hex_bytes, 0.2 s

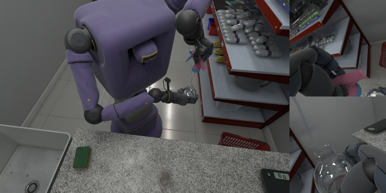R 224 647 495, 58 46 67, 76 -1 -65, 58, tips 16 5 106, 26 79 107, 7 79 107. L 217 416 493, 1 100 1, -84 1 -55, 12, tips 17 -26 105, 26 -53 106, 7 -53 106. Camera 774, -1 80 59, 100 1 0

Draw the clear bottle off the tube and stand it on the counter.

7AD80D7BE7B78018297998008008008008008008008008008067FB7E3800800800FFF800800800800800800800800800
